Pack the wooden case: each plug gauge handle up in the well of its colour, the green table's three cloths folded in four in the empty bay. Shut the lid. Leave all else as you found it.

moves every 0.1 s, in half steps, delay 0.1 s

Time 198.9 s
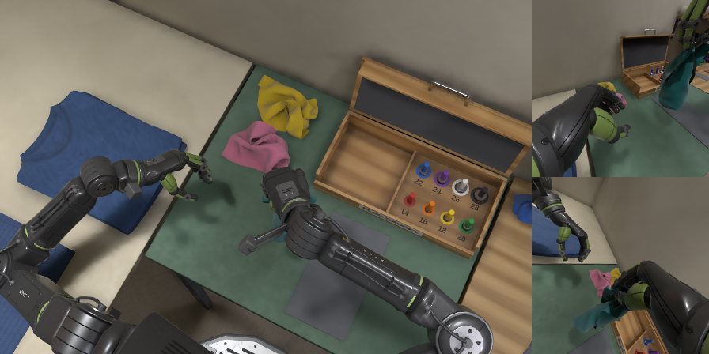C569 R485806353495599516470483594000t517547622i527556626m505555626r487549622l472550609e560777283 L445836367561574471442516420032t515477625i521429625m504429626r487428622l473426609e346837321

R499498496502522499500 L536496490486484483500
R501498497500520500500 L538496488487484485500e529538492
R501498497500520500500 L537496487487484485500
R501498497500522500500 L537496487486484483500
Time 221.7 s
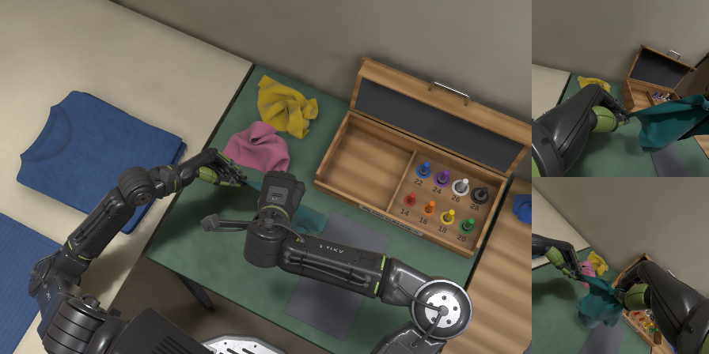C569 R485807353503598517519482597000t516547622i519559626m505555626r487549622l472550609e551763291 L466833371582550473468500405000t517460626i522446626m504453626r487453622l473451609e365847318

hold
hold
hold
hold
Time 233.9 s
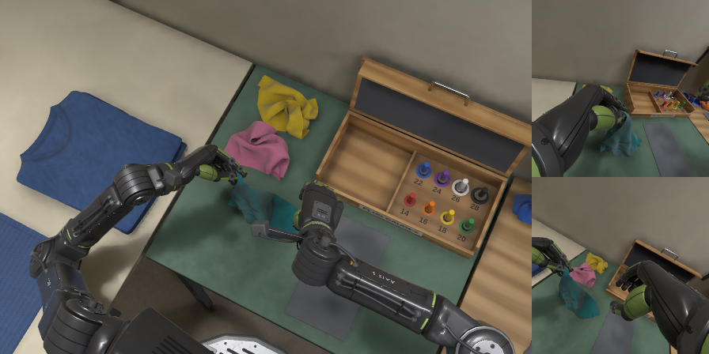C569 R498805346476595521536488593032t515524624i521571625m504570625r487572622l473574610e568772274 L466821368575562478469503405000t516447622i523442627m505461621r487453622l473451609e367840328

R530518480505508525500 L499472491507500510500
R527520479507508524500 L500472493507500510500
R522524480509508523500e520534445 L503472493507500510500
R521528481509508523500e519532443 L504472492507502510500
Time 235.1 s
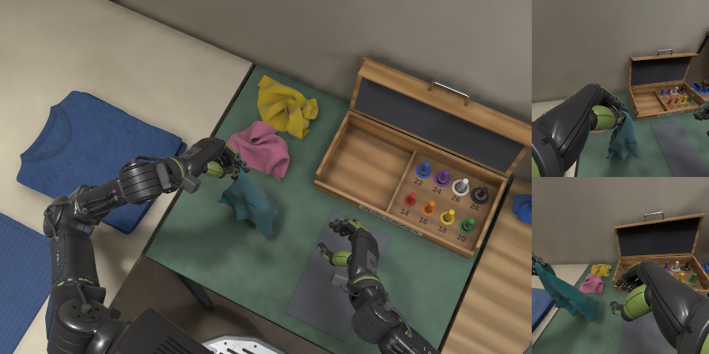C569 R512820336439566544555495583033t515523624i521571625m504571625r487572622l473574610e578795235 L468806364560579487466511407000t516447622i523441627m505461621r487453622l473451609e378826347

R516528481510508522500 L509470492507502510500
R515526483509506520500 L507472493506502508500
R513524487507504517500 L504476492505502507500
R509518489506504513500 L503482493
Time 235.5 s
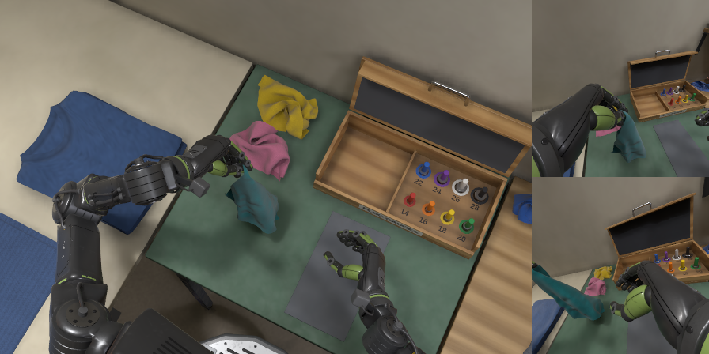C569 R516826332431549553560499580033t515523624i521571625m504571625r487572622l473574610e577799224 L470799363554584492464514408000t516447621i523441627m505461621r487453622l473451609e384819353

R504510492504504509500 L502486496502500503500
R501504494
hold
hold
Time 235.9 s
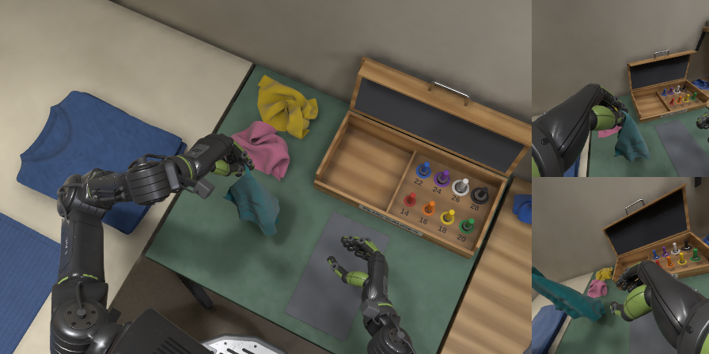C569 R517829331429543556562501578033t515523624i521571625m504571625r487572622l473574610e576801220 L471796362551586493464515408000t516447621i523441627m505461621r487453622l473451609e386816355

hold
hold
R497498499
R496498501 L496498498
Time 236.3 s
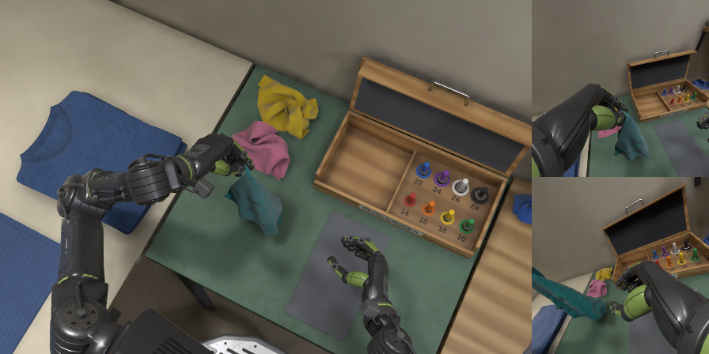C569 R517829331429543556562501578033t515523624i521571625m504571625r487572622l473574610e576801220 L471796362551586493464515408000t516447621i523441627m505461621r487453622l473451609e386816355

L494498499
hold
hold
L499498498
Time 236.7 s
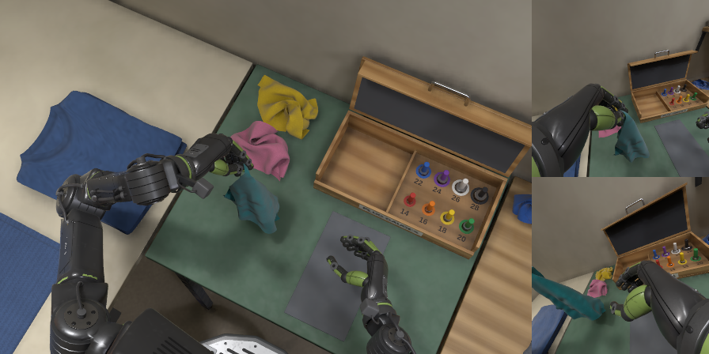C569 R517829331429543556562501578033t515523624i521571625m504571625r487572622l473574610e576801221 L470796362551585493464515408000t516447621i523441627m505461621r487453622l473451609e386817355

hold
hold
hold
hold
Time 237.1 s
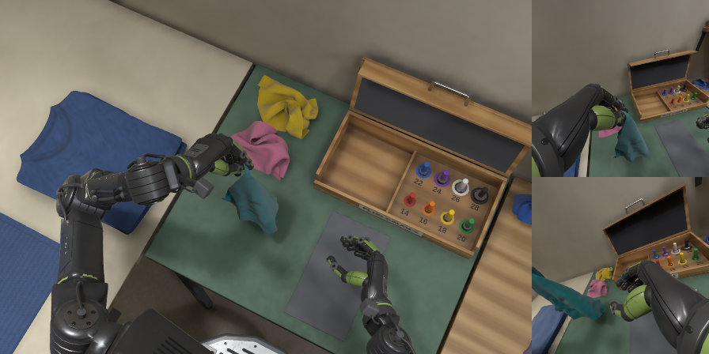C569 R517829331429543556562501578033t515523624i521571625m504571625r487572622l473574610e576801221 L470796362551585493464515408000t516447621i523441627m505461621r487453622l473451609e386817355

hold
hold
hold
L497498499502500503500
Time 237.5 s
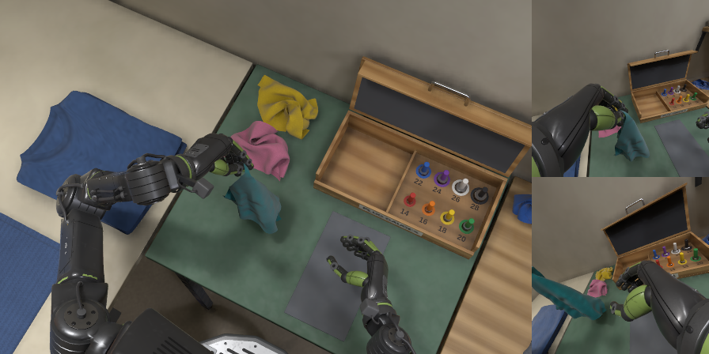C569 R517829331429543556562501578033t515523624i521571625m504571625r487572622l473574610e576801221 L470796362551585493464515408000t516447621i523441627m505461621r487453622l473451609e386817355

L494496502503500508500e490480507
L491496501505498511500e485462510
L489496502507498517500e486452515
L491496504507498522500e494446516
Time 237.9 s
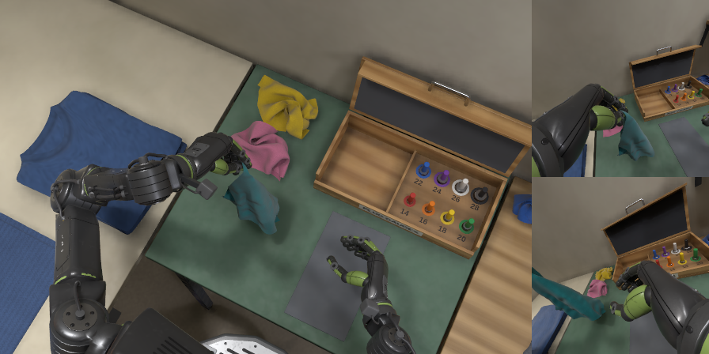C569 R517829331429543556562501578033t515523624i521571625m504571625r487572622l473574610e576801221 L469797363546589496464515408000t516446621i523441627m505461621r487453622l473451609e384812356

L489494505509496523500e496444515
L489494505510496525500e497444514
L489496505510496525500e501444512
L489496505510496525500e502448511
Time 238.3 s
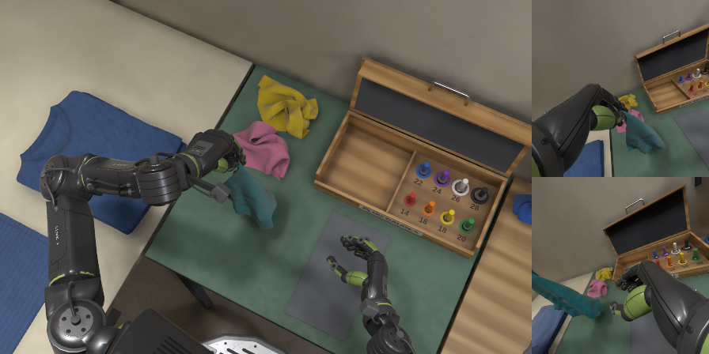C569 R517829331429543556562501578033t515523624i521571625m504571625r487572622l473574610e576801221 L467796365531595503463515408000t516446621i523441628m505461621r487453622l473451609e383800359

L486496505510498525500e505448507
L488496503510498525500e506448505
L489496505509496523500e508450504
L489498505509496523500e511456502
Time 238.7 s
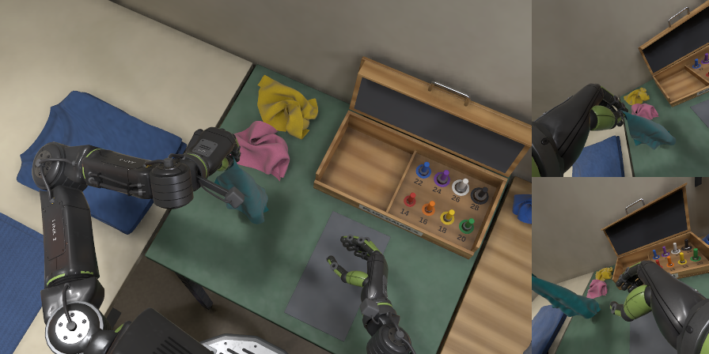C569 R517829331429543556562501578033t515523624i521571625m504571625r487572622l473574610e576801221 L464796367510599512463515408000t516446621i523441628m505461621r487453622l473451609e384789361

L489498505510496525500e511454502
L489498505510498525500e512452499
L489496505510498525500e513454498
L491498504510496525500e516456499
